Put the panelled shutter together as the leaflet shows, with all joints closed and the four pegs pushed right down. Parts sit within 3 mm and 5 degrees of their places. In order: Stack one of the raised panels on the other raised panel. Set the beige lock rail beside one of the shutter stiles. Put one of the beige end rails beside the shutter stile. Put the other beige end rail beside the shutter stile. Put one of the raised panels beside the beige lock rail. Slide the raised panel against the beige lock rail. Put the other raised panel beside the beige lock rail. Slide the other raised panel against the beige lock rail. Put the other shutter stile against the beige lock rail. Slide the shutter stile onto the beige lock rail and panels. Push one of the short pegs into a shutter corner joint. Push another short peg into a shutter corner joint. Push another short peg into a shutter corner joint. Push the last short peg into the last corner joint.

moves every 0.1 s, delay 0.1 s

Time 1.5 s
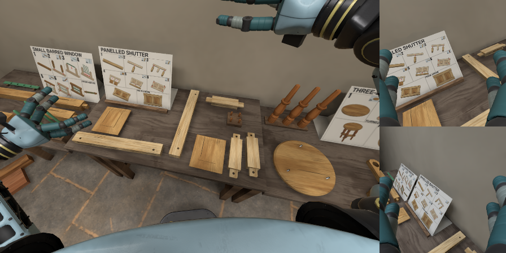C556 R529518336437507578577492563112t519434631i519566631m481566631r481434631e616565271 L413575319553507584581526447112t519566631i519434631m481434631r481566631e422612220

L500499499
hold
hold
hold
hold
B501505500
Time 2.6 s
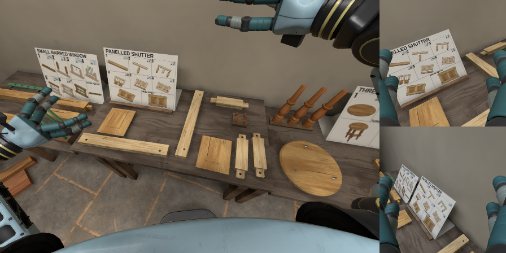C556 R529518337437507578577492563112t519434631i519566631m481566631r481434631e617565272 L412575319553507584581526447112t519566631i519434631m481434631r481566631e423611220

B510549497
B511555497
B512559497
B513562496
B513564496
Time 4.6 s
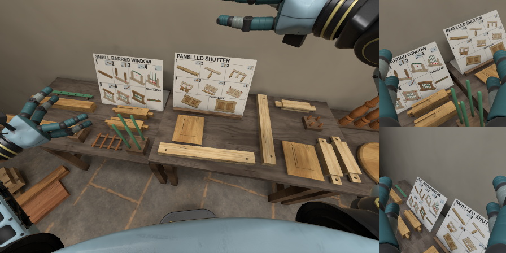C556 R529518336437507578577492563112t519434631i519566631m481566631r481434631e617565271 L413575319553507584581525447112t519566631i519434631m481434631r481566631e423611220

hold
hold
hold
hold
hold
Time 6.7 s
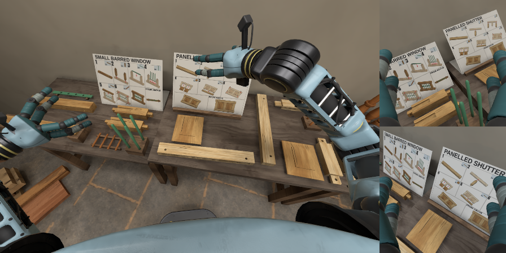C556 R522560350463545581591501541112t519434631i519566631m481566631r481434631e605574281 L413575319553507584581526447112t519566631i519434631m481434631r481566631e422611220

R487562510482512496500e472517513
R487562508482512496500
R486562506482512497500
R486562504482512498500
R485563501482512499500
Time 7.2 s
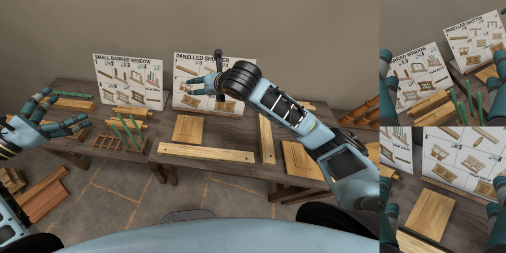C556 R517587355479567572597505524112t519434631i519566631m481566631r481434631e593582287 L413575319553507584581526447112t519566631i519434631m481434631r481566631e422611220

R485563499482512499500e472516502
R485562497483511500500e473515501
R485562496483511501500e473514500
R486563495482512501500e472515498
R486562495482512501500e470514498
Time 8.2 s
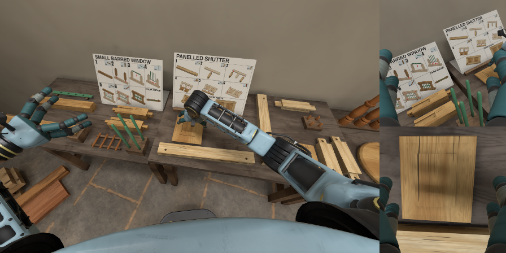C556 R505639352497594534599508487112t519434631i519566631m481566631r481434631e569594287 L413575319553507584581525447112t519566631i519434631m481434631r481566631e423611220

hold
hold
hold
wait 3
R501499498
hold
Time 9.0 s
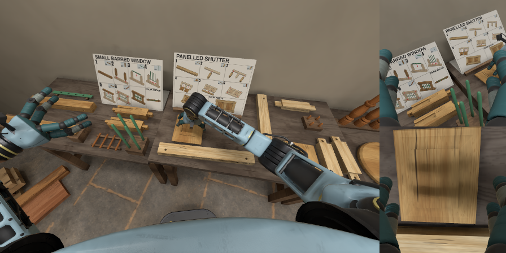C556 R504642352497595532598509485112t519434631i519566631m481566631r481434631e566595287 L413575319553507584581525447112t519566631i519434631m481434631r481566631e423611220

hold
R501499499
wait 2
Rt500498499i500502499m500502499r500498499
R501499499t500491496i500509496m500509496r500491496
Rt500481489i500519489m500519489r500481489
Rt500476484i500525484m500525484r500475484
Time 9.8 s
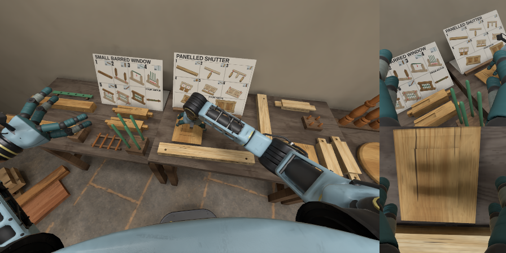C556 R504642352497595532598509485112t519429629i519570629m481570629r481430629e566595287 L413575319553507584581525447112t519566631i519434631m481434631r481566631e423611220

Rt500480486i500521485m500521485r500479485
hold
hold
hold
hold
R501502500497500501500t500514508i500487508m500487508r500513508
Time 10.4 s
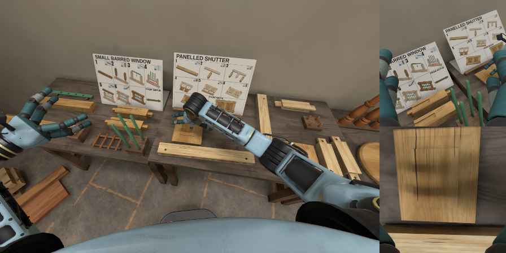C556 R505642352497595532598509485112t519405613i519594613m481594613r481406613e566595287 L413575319553507584581525447112t519566631i519434631m481434631r481566631e423611220

R501504500495500501500t500514509
R501506501493500502500i500487508m500487508r500513508
R501506501493499502500t500511507i500488508m500488508r500512508
R501506501493499502500t500506503i500491505m500491505r500509505
R501506501493499502500t500504503i500496503m500496503r500504503
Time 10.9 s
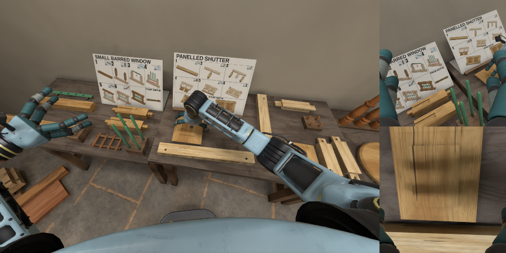C556 R505644352495597526598509484112t519420623i519580623m481580623r481420623e565594287 L413575319553507584581525447112t519566631i519434631m481434631r481566631e423611220

R501507501493499502500t500506503i500490505m500490505r500510505
R501507501493499502500t500516506i500476508m500476508r500524508
R502507501493500502500t500502501i500496502m500496502r500504502
R502506501493500502500t500496499i500506498m500506498r500494498
R501506500493499502500
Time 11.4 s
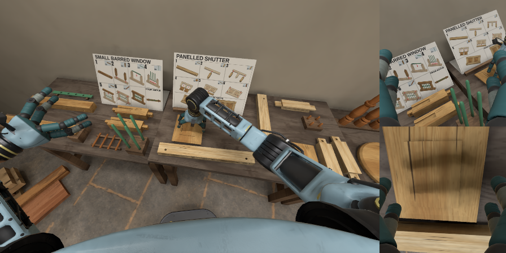C556 R505647353492599515598510485111t519434629i519561631m481561631r481439631e562593289 L413575319553507584581525447112t519566631i519434631m481434631r481566631e423611220

R501507500493499501500
R501507501494499501500
R501508501495500501500
R501514501496500501500
R502521500496500501500
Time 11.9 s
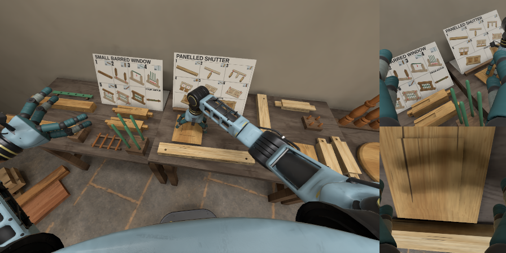C556 R505651353490599505598511485112t519426627i519573627m481573627r481427627e558591291 L413575319553507584581525447112t519566631i519434631m481434631r481566631e423611220

R501524499
R501522499
R501514499
hold
hold
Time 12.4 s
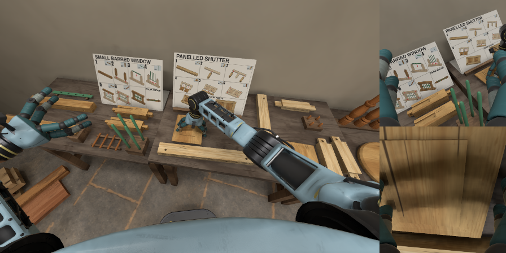C556 R505659353489599501598511484112t519426627i519573627m481573627r481427627e554591291 L413575319553507584581525447112t519566631i519434631m481434631r481566631e423611220

Rt500507504i500492504m500492504r500508504
Rt500513504i500486504m500486504r500514504
Rt500514504r500514504
Rt500512503i500496501m500496501
Rt500510502i500503499m500503499r500510502
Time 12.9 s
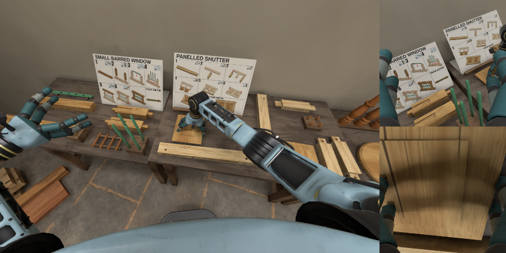C556 R505659354488599502598512484112t519431629i519567630m481567630r481430629e555591291 L413575319553507584581525447112t519566631i519434631m481434631r481566631e423611220

Rt500506503i500495502m500495502r500506503
Rt500516505i500477506m500477506r500522506
Rt500527505i500459505m500459505r500540505
Rt500537504i500447501m500447501r500554501
R501504499
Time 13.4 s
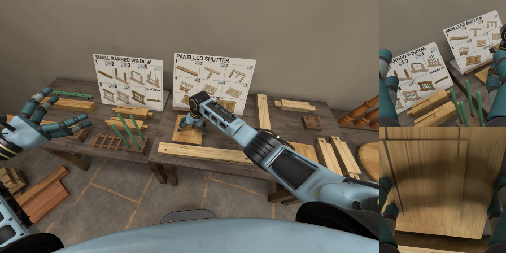C556 R505659354487599502598513484112t519435630i519564631m481564631r481435630e555591291 L413575319553507584581526447112t519566631i519434631m481434631r481566631e422611220

hold
hold
R501497499
R501487499
R502469499
R504452498e516493507
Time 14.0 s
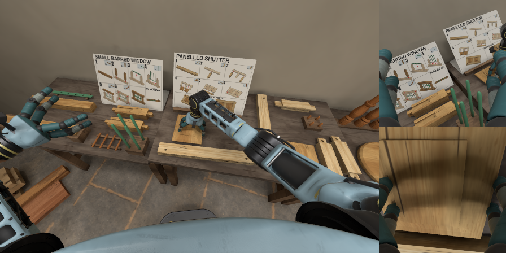C556 R505657353488599501598512484112t519436630i519564631m481564631r481436630e555591290 L413575319553507584581525447112t519566631i519434631m481434631r481566631e423611219

R516447493
R531452488
R547467483
R558482481499501500500
R563493479
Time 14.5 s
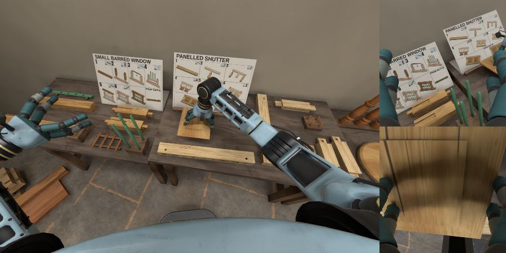C556 R515639350489599502598511484112t519436630i519564631m481564631r481436630e568591290 L413575319553507584581525447112t519566631i519434631m481434631r481566631e423611220

R565497478
R565499477e553499472
R565499477e552494470
R565499477499501500500e550490469
R565498477
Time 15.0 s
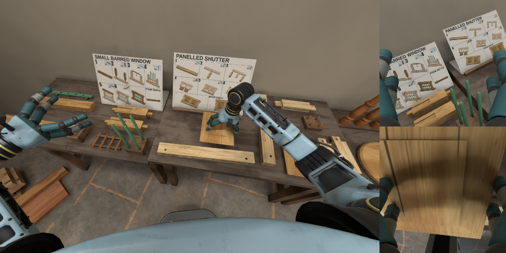C556 R542639340488599502598512483112t519436630i519564631m481564631r481436630e590593278 L413575319553507584581526447112t519566631i519434631m481434631r481566631e422611220

R565498477
R564498478
R564498477500501499500
R564498478
R564498478
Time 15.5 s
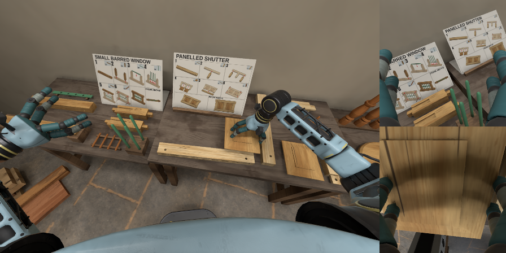C556 R569639331488599502598512482112t519436630i519564631m481564631r481436630e609586263 L413575319553507584581526447112t519566631i519434631m481434631r481566631e422611220

R564498478
R564498477500501500500e530451473
R563498477e527442478
R559498479e520445484
R553497482e511468484
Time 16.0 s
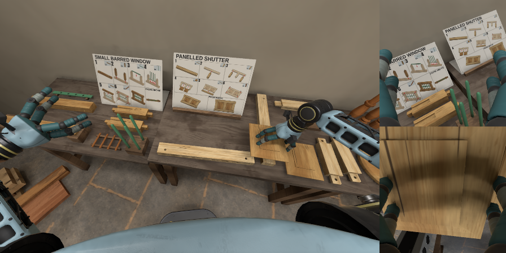C556 R596639321488599502597512480112t519436630i519564631m481564631r481436630e622567250 L413575319553507584581526447112t519566631i519434631m481434631r481566631e422611220

R551497483500500499500
R555498480
R560499477
R562499475499501499500
R554499478499502499500
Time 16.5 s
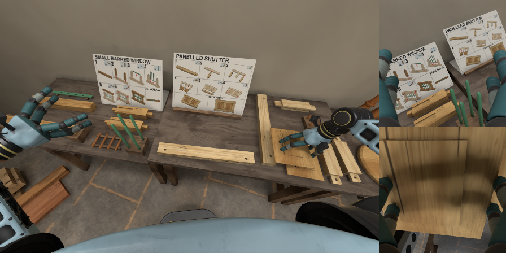C556 R619638314488599503597513481112t519436630i519564631m481564631r481436630e624564239 L413575319553507584581526447112t519566631i519434631m481434631r481566631e422611220

R541499483
R525500489
R512500493
hold
hold
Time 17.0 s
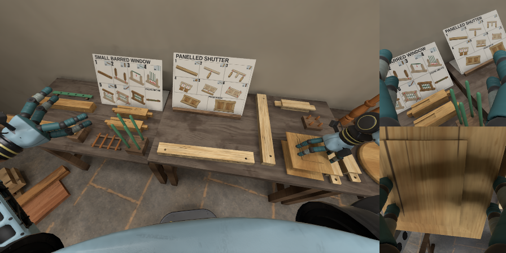C556 R633639309488599502597512479112t519436630i519564631m481564631r481436630e623567234 L413575319553507584581526447112t519566631i519434631m481434631r481566631e422611220

hold
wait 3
R498498499
R497497499
hold
hold
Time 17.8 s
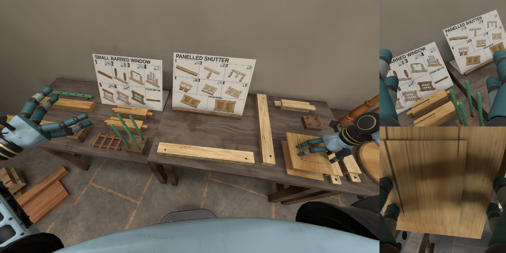C556 R633639308489599502597511479112t519436630i519564631m481564631r481436630e623567234 L413575319553507584581526447112t519566631i519434631m481434631r481566631e422611220

hold
R499502499e501497501
R499507499501500501500
R499514500501499502500
R500519501502499502500
R500522500
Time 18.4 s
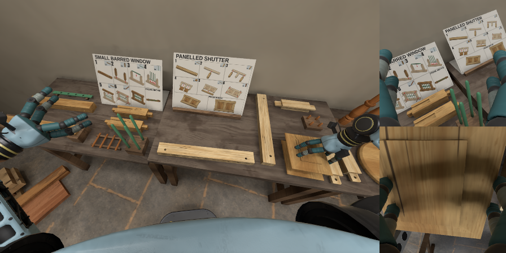C556 R632641309488599502597512479112t519436630i519564631m481564631r481436630e623566235 L413575319553507584581526447112t519566631i519434631m481434631r481566631e422611220

R499521500
R499517499
R499512499
R499506499
hold
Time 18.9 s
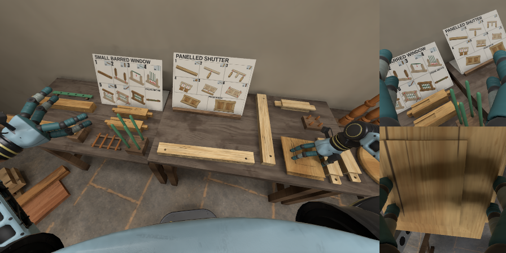C556 R632650309487599503597514480112t519436630i519564631m481564631r481436630e623568238 L413575319553507584581526447112t519566631i519434631m481434631r481566631e422611220

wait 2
R499499499t500527504i500462503m500462503r500539503
Rt500509502i500487503m500487503r500513503
Rt500499500i500501500m500501500r500499500
Rt500497500i500503500m500503500r500497500
Rt500495499i500504499m500504499r500495499
Rt500491496i500508496m500508496r500491496
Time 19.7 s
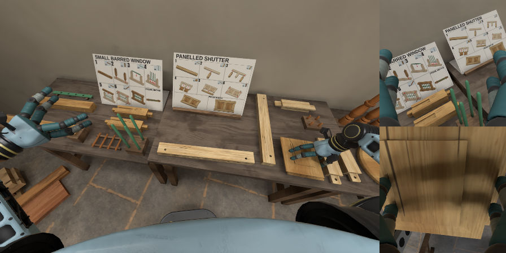C556 R633651309487599503597514480112t519433630i519567630m481567630r481433630e623568238 L413575319553507584581526447112t519566631i519434631m481434631r481566631e422611220

Rt500494497i500506497m500506497r500494497
Ri500503498m500503498r500497498
R500498498t500500501
R500492498
R499484499
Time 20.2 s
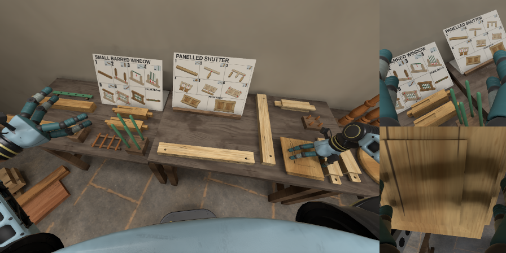C556 R633651309487599503597514480112t519426627i519573627m481573627r481427627e623568238 L413575319553507584581526447112t519566631i519434631m481434631r481566631e422611220

R499469500501499500500t500501500
R498457502501497500500t500509504i500496503m500496503r500504503
R498458508504493500500t500515503i500490504m500490504r500510504
R496467514508487500500i500489504m500489504r500511504e502494498
R495480519510484499500t500512500i500489502m500489502r500510502e501496502
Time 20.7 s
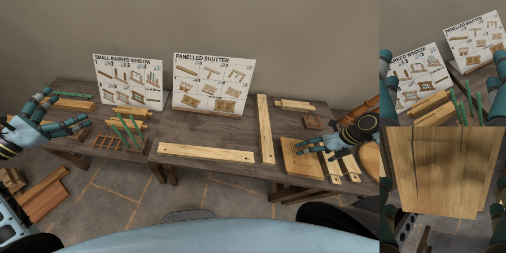C556 R632637311487599506598514485112t519438631i519567630m481567630r481432630e623567235 L413575319553507584581526447112t519566631i519434631m481434631r481566631e422611220

R495489522511482499500t500512500i500486501m500486501r500514501e501497505
R495495522512481499500t500513500i500488500m500488500r500513500e501499507
R495498522512481500500t500512500i500489500m500489500r500512500
R495499521512481500500t500505500i500489500m500489500r500512500
R495499521512482500500t500503500i500496500m500496500r500505500
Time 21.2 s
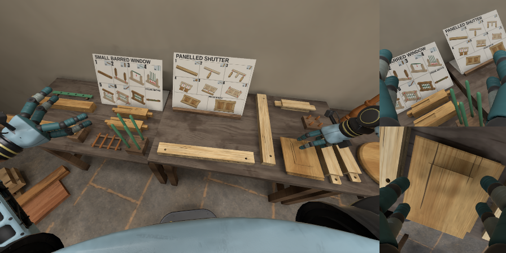C556 R630633320484597518598513514077t519456631i519550631m481550631r481450631e624565237 L413575319553507584581526447112t519566631i519434631m481434631r481566631e422611220

R496499521512482499500t500513499i500482500m500482500r500518500
R495499521512482499500t500503500i500498500m500498500r500503500
R496499521512482499500t500510500i500483499m500483499r500517499
R496499520512483500500t500494501i500503500m500503500r500496500
R497499516510487500500
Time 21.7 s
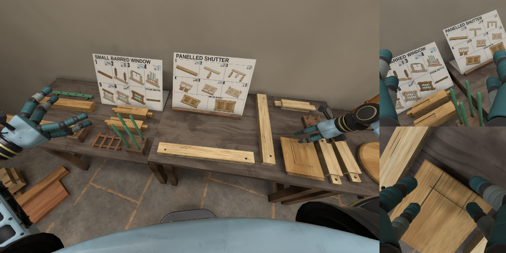C556 R629634330479593529591508541054t519465631i519536631m481536631r481465631e624565241 L413575319553507584581526447112t519566631i519434631m481434631r481566631e422611220

R497499511507491500500t500493500i500507500m500507500r500492500
R498499506504495500500
hold
hold
hold
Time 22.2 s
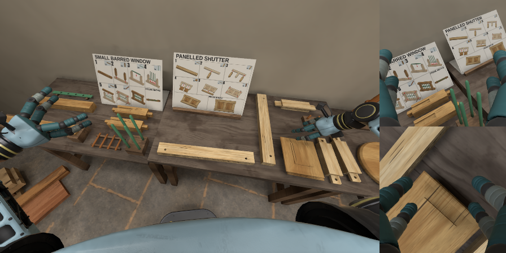C556 R628633334476591533586504551067t519458631i519541632m481541631r481458631e624566243 L413575319553507584581526447112t519566631i519434631m481434631r481566631e422611220

hold
B499498501
B498493504
B496486509
B494479513
B492471517
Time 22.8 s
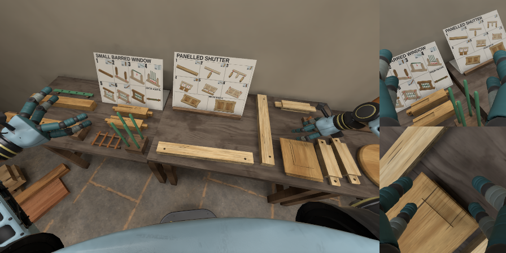C556 R629633334476591533586504551067t519458631i519541631m481541631r481458631e624566242 L413575319553507584581525447112t519566631i519434631m481434631r481566631e422611221

B490464521
B488458525
B487453529
B486449532
B485445534
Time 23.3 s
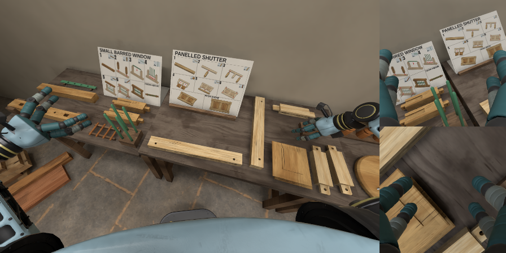C556 R628633334476591534586504551067t519458631i519541631m481541631r481458631e621566242 L413575319553507584581526447112t519566631i519434631m481434631r481566631e419611222

R500500499 B484441536
B483438537
B483436538
B483436539
B483436539
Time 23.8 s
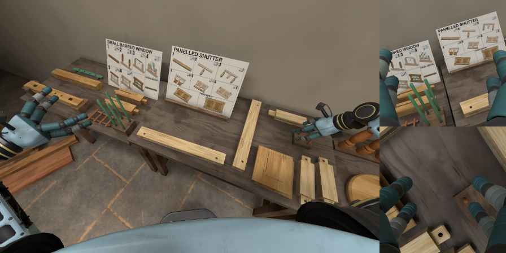C556 R628633334476591534586504551067t519458631i519541631m481541631r481458631e620566242 L413575319553507584581526447112t519566631i519434631m481434631r481566631e418611223

B483437538
B484439537
B485443535
B485446533
B486451530
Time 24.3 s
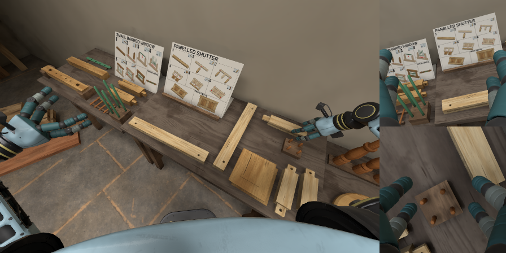C556 R628634334475591533586504551067t519458631i519541631m481541631r481458631e620566243 L413574319553507584581526447112t519566631i519434631m481434631r481566631e418611222

B488456527
B489462523
B491468519
B493475515
B495482511
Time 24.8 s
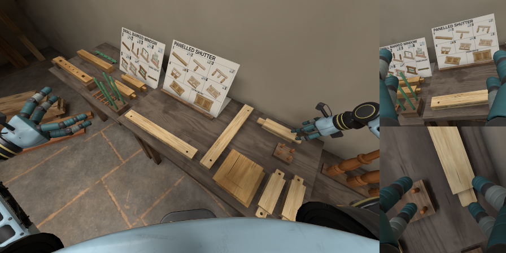C556 R627634334475591533586504551067t519458631i519541631m481541631r481458631e621566243 L412574319553507584581526447112t519566631i519434631m481434631r481566631e419611221

B497489507
hold
hold
R497501502501498500500
R497504505502496501500
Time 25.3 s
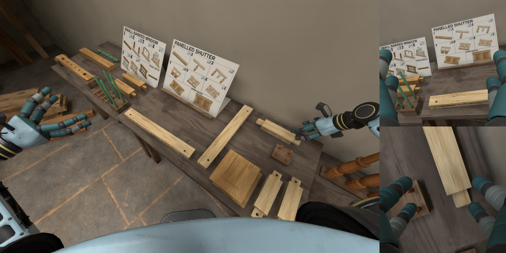C556 R628633334476591533586504552067t519458631i519541631m481541631r481458631e624566243 L413575319553507584581526447112t519566631i519434631m481434631r481566631e422611220

R495508511504492502500
R493512516506489503500
R490515520507487503500
R488516522508486504500
R487516523508485503500
